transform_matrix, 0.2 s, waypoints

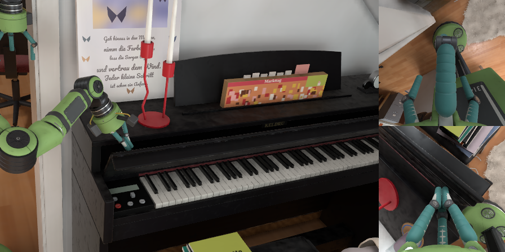R 562 -295 928, 51 -10 -85, -38 -92 -13, 2. L 286 5 1114, 0 0 -100, 0 -100 0, 102. Camera 146 -1406 1667, 43 77 -48, 90 -43 12
right matrix: 0.768 -0.382 0.513 0.562 -0.391 -0.915 -0.095 -0.295 0.506 -0.127 -0.853 0.928; gripper: 0.002
left matrix: 1.000 0.000 0.000 0.286 0.000 -1.000 -0.002 0.005 0.000 0.002 -1.000 1.114; gripper: 0.102

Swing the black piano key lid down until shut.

right matrix: 0.763 -0.385 0.520 0.562 -0.387 -0.916 -0.110 -0.353 0.518 -0.117 -0.847 0.867; gripper: 0.000
left matrix: 1.000 0.000 0.000 0.286 0.000 -1.000 -0.001 0.005 0.000 0.001 -1.000 1.114
